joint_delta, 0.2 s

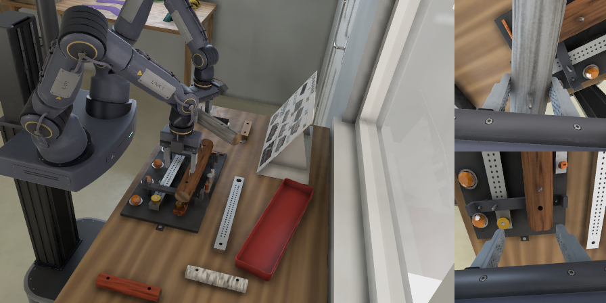R joints -7 33 13 111 -36 50 -45, 414 -115 163, 0 -1 -100, 100 0 0, 68. L joints -17 26 -11 116 -22 43 -9, 399 176 166, 0 -1 -100, -53 -85 1, 50. Torso joints 576. Base. Camera 686 -1027 910, -12 80 -58, 97 21 9

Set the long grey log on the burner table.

R435556508445505521559500 L549508445461528499569490 B500500500
